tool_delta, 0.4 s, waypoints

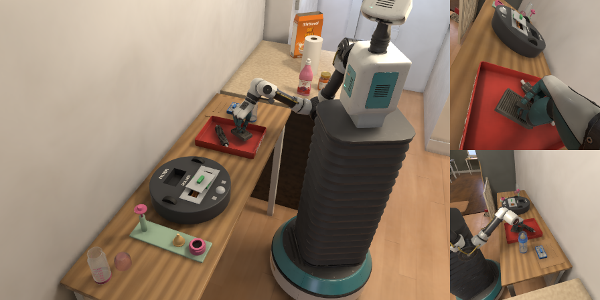R 90 1057 1484, -5 100 -5, -75 -7 -66, 1, tips 15 35 124, 16 58 125, 7 45 62, -10 43 56, -22 42 51. Base. Camera 1126, 1 62 78, 100 -1 0

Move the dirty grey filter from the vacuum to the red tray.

R501497531500500500499t501510497i502490496m500500500r500500500l501499501 B500500500
